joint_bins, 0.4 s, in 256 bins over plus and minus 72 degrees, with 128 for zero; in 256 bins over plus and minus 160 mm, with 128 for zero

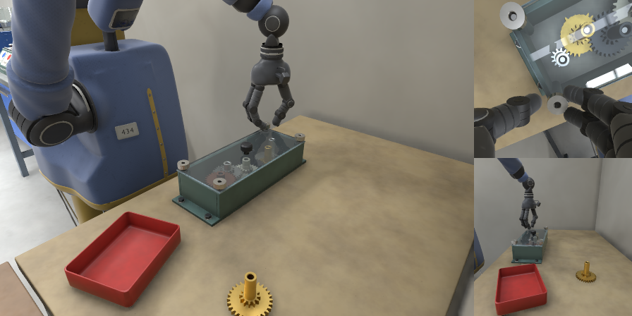R joints 151 0 -111 113 -43 47 -29, 484 211 926, 0 0 -100, -48 -88 0, 27, tips 0 -26 176, 15 22 177, -15 25 177. Torso joints 354. Base. Camera 1000 -501 1283, -58 65 -48, 74 67 0

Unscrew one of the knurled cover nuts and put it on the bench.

121 130 136 127 114 126 200 41 128 128 128 128 128 128 128 127 128 128 128 128 128
